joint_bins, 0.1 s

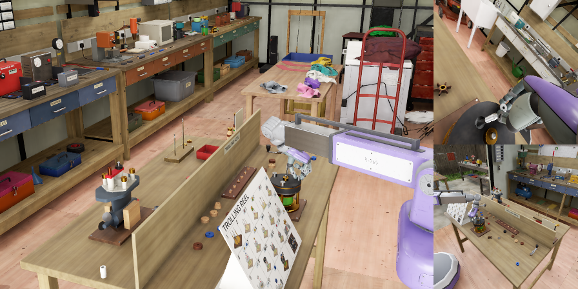R joints 33 85 188 -30 -106 123, 509 -420 144, 0 0 -100, -94 -35 0, 9, tips 16 35 121, 23 61 123, 6 58 122, -8 29 64, -17 31 56. Torso joints 701. Base. Camera 216 1226 907, 33 -87 -36, -93 -36 0

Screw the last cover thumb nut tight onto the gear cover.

128 128 129 128 127 130 0 128 125 129 128 128 128 128 129 129 128 128 128 128 128 128 128 128 128 128
